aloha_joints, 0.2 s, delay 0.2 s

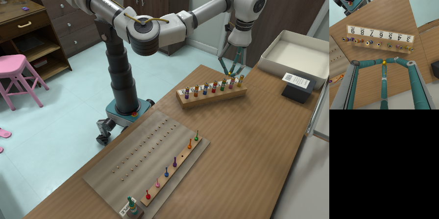R joints 73 16 -68 80 69 -103 36, 657 -36 189, 0 0 -100, 93 37 0, 10, tips 0 -10 198, 10 6 199, -10 6 199. Torso joints 396. Base. Camera 724 -790 724, -31 60 -74, 89 45 -1
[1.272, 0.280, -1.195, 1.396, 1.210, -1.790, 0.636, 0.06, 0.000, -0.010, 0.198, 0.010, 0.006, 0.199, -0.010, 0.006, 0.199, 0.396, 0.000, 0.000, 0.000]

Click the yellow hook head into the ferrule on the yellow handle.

[1.336, -0.007, -1.244, 1.028, 1.173, -1.709, 0.693, 0.00, 0.000, 0.002, 0.194, -0.007, -0.004, 0.191, 0.007, -0.002, 0.192, 0.396, 0.000, 0.000, 0.000]
